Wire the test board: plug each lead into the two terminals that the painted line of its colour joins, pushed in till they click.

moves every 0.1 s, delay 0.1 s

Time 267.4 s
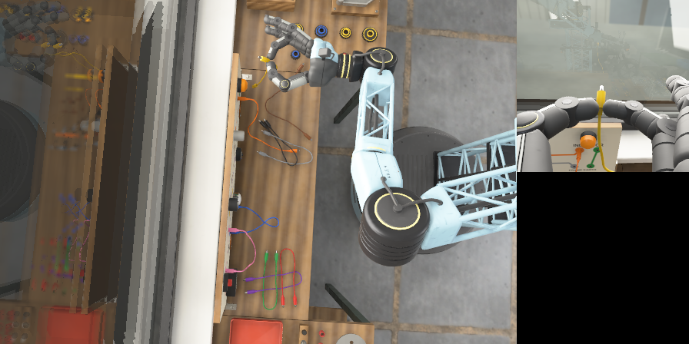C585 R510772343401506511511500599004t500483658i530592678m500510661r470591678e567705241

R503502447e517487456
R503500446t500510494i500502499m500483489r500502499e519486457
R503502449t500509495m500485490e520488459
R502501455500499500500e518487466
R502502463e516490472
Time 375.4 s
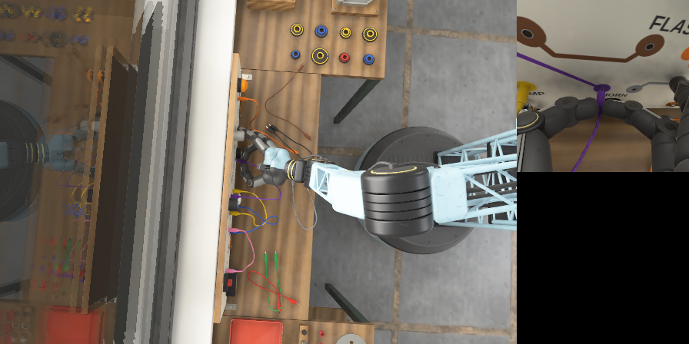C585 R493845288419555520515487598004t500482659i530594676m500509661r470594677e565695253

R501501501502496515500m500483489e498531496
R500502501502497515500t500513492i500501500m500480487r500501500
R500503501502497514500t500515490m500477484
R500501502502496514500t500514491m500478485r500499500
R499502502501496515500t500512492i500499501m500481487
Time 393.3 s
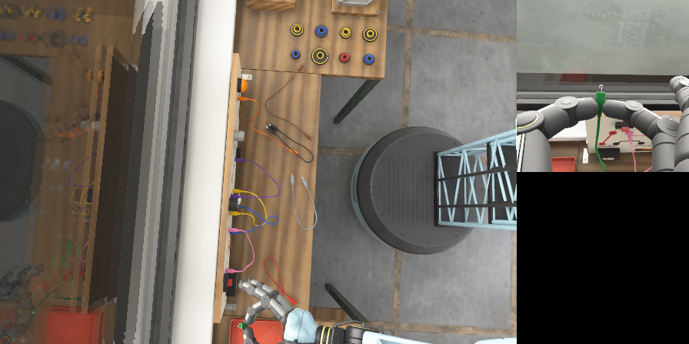C585 R498772179405531510511501599004t500482659i530595676m500510660r470594676e613649196

hold
hold
hold
hold
hold
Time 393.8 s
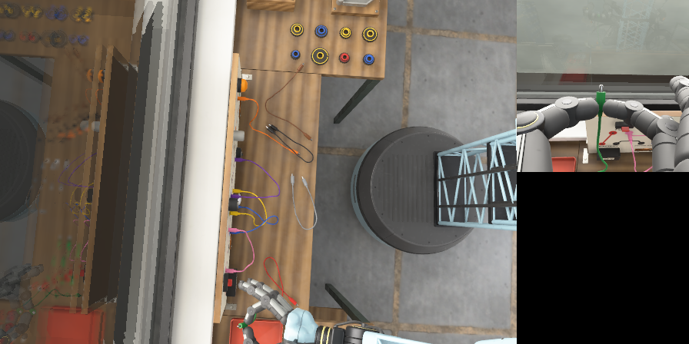C585 R498772179405531510511501599004t500483658i530595676m500510661r470594676e613649196

hold
hold
hold
hold
hold
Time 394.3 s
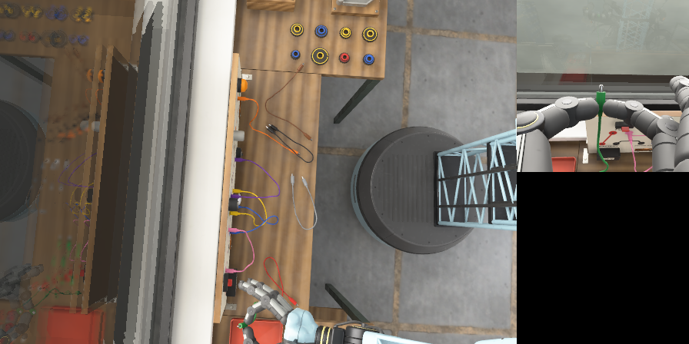C585 R498772179405531510511501599004t500483658i530595676m500510661r470594676e613649196

hold
hold
hold
hold
hold
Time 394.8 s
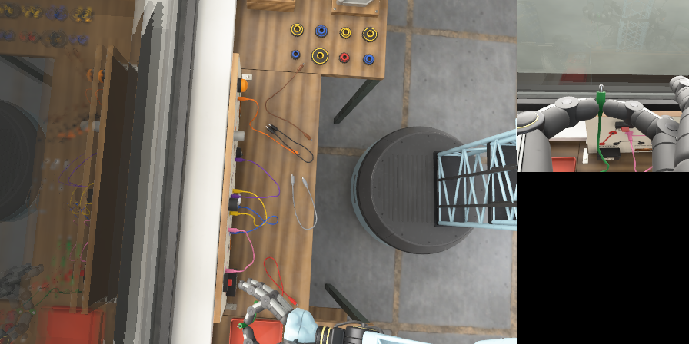C585 R498772179405531510511501599004t500483658i530595676m500510661r470594676e613649196

hold
hold
hold
hold
hold
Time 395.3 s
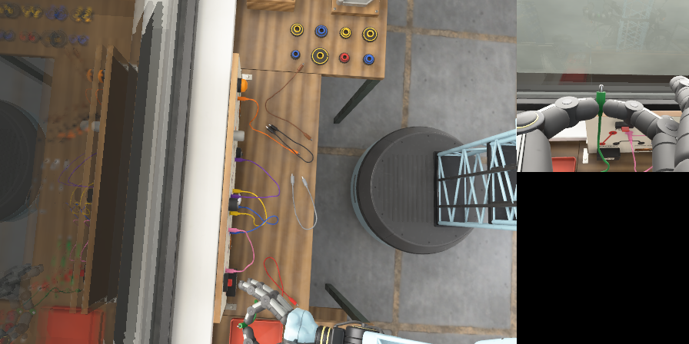C585 R498772179405531510511501599004t500483658i530595676m500510661r470594676e613649196

hold
hold
hold
hold
R507499505500500499500
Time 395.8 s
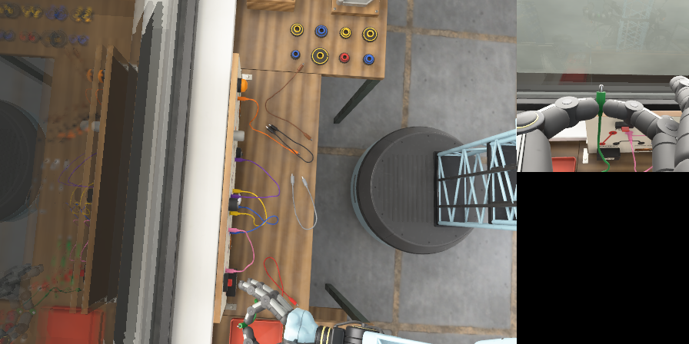C585 R498772179405531510511501599004t500483658i530595676m500510661r470594676e613649196

R514499511500500497500e506489503
R519499516500500497500e507486506
R520499519499500497500e506485508
R517500522499500496500
R516499525500500497500t500511492m500484490
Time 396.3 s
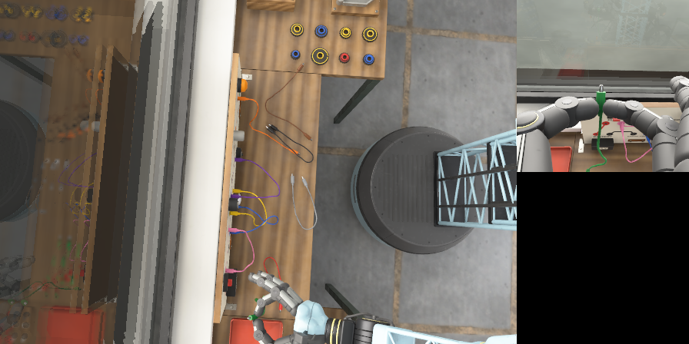C585 R504772184406534510511500599004t500483658i530595676m500510661r470594676e616644199

R519500532500500497500i500499501r500499500
R522499539500500496500t500509494m500486492
R522499545500500495500t500510493i500499500m500485491r500501500
R521499548499500495500r500501500e499482523
R518500551499500496500
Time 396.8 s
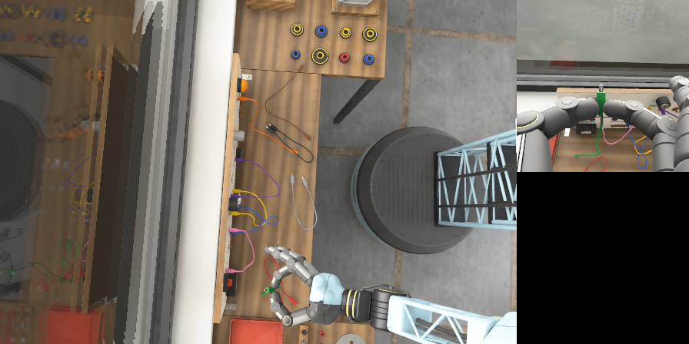C585 R515772203409541509510500599004t500483658i530594677m500510661r470593676e616635208

R516500553500500497500t500511493m500483489
R511500556t500509494m500486491
R507500557500501498500
R505500557i500501500e488494529
R504499557500500499500m500484490e487495529
